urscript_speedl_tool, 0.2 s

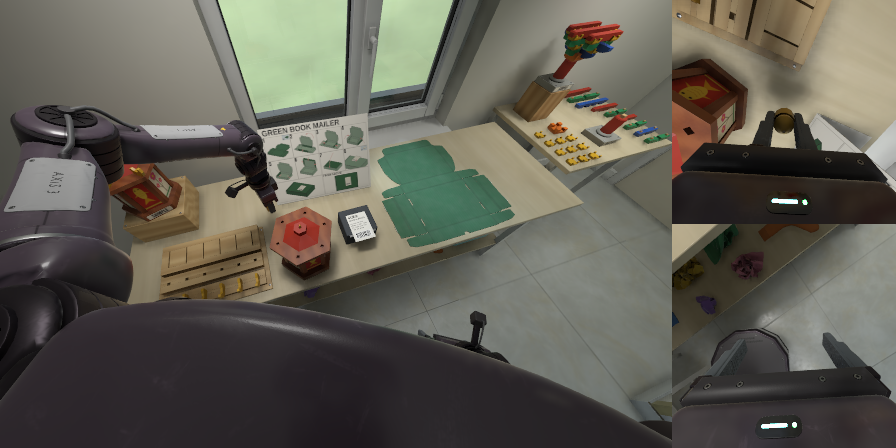R 293 685 47, 7 94 33, 97 0 -22, 110. L -233 644 465, 0 100 1, -56 -1 83, 27. Base. Camera 773, 0 85 52, 100 0 0

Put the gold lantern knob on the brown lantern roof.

speedl(in_tool([0.000, 0.000, 0.000, 0.00, 0.00, 0.00]), a=5) # right
rq_move(0) # right
speedl(in_tool([-0.022, -0.123, -0.226, 0.02, 0.01, -0.50]), a=5) # left
rq_move(254) # left
set_base([0.000, 0.000, 0.00])
